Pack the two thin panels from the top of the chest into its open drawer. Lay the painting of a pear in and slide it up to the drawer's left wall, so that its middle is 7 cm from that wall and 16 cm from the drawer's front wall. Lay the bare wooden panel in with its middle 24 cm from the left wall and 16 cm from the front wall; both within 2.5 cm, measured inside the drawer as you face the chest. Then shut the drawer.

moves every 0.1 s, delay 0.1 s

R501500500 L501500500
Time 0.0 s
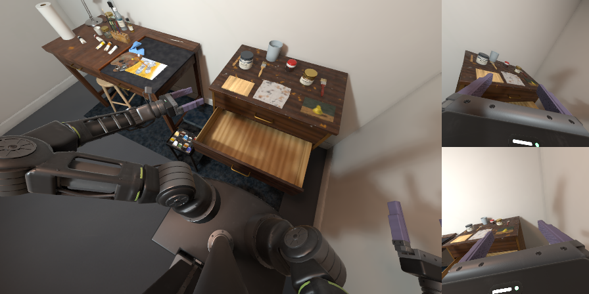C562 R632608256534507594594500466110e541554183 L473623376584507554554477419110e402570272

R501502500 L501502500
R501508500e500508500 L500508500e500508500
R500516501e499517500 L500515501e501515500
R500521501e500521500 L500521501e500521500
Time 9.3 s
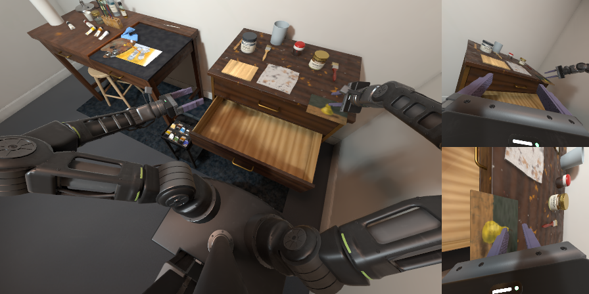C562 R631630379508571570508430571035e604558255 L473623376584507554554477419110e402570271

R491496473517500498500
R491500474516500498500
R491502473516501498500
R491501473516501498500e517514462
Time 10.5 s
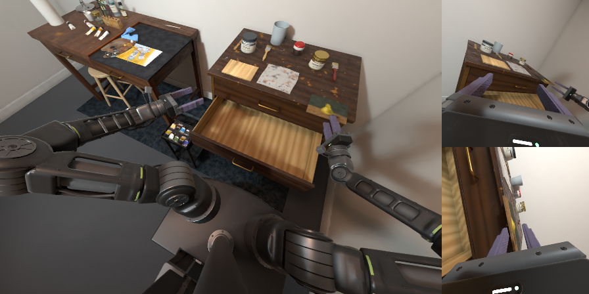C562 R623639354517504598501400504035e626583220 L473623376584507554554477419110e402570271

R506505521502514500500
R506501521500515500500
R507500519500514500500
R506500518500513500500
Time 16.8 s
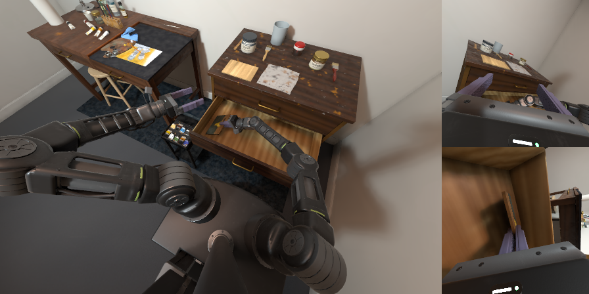C562 R499708397428557538448418525005e581642297 L473623375584507554554477419110e402570271

hold
R501499499500500500530
hold
hold
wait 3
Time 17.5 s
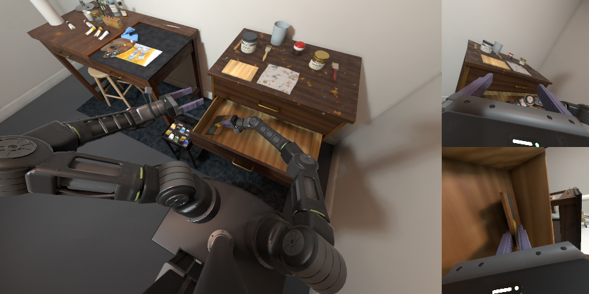C562 R500708397428558538448418525018e581642297 L473623375584507554554477419110e402570271

hold
hold
R501501499
R503507498
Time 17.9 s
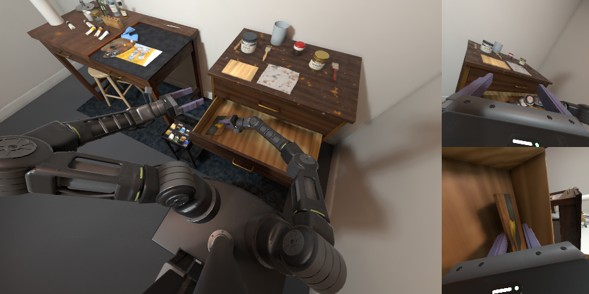C562 R500708397428558538448418525035e581642297 L473623375584507554554477419110e402570271

R505513496499500501500
R507516496e497505499
R507515496499500499500
R510509495497501495500
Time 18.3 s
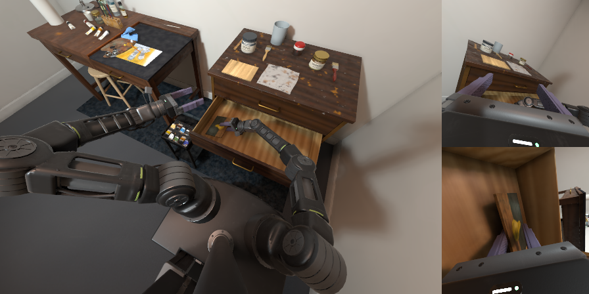C562 R502714396427558538449418526035e580644296 L473623375584507554554477419110e402570271

R512504492495500492500
R514502492495500490500
R515501491495500489500
R516501491494500489500
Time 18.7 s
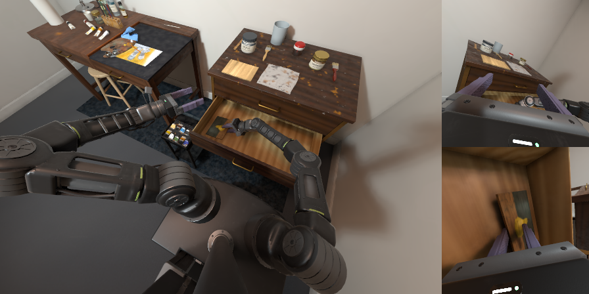C562 R507716393435568534439427532035e582638298 L473623375584507554554477419110e402570271

R514501493495500491500
R508500495
hold
hold
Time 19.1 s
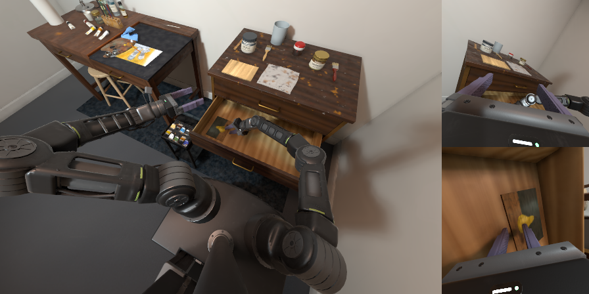C562 R512717391443576530433435536035e583630300 L473623375584507554554477419110e402570271

hold
R494499503
R489499506
R486499507
R486499507500500500500
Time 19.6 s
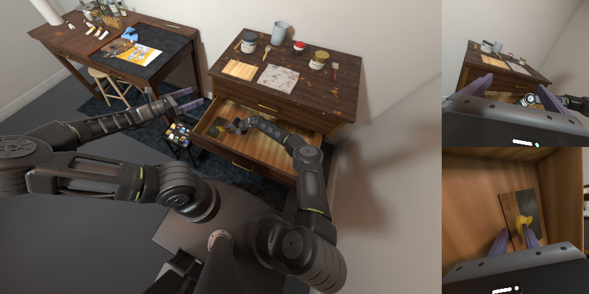C562 R510717392443576530432435536035e580631301 L473623375584507554554477419110e402570271

R487498507
R487499506
R488499507
R488499506
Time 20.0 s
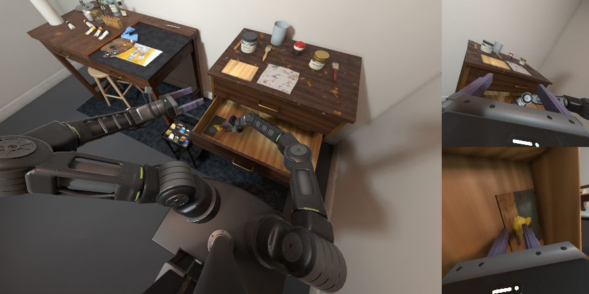C562 R503717395443577530432436536035e572632303 L473623375584507554554477419110e402570271

R493499503
R498499501
hold
hold
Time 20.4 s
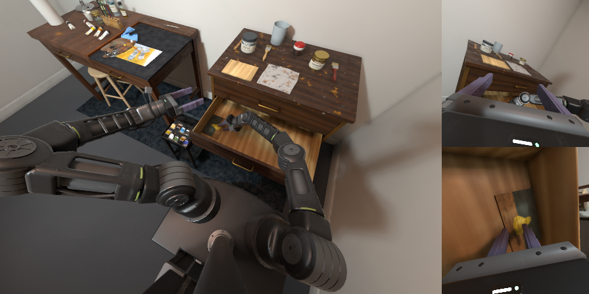C562 R501717397443577529432436536036e568633303 L473623375584507554554477419110e402570271

R505487497 L508493504502501506460
R513475493e532482496 L517487509504502512460
R524468488501502500500 L523482512505502515460
R528464483500503500500 L525481513506502517500
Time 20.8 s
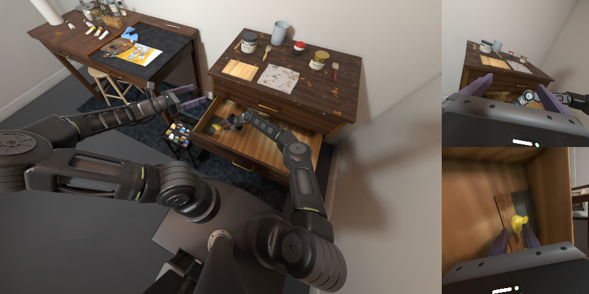C562 R503712396443577530432436536035e574629303 L477621378584513552554484417110e406565272

R531463480500505500500 L525481514506503518500
R532464479500505500500 L525481515506503517460
R532464479499505500500 L525482516506503517460
R532464479499506501500 L524485517506503517460
